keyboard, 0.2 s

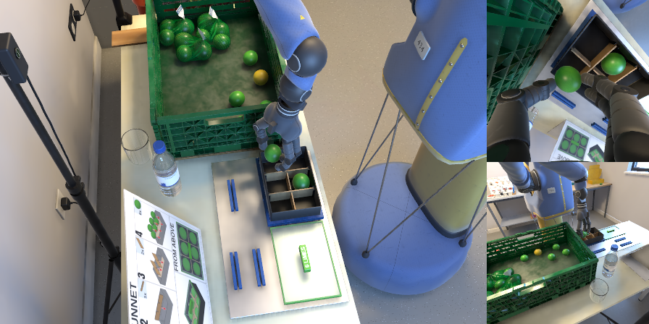R 41 1135 808, -20 98 -1, 68 13 -72, 47, tips 0 -32 177, 15 32 178, -15 44 178. Camera 1250, -3 83 56, 100 3 0

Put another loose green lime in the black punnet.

> f8 w1 x15
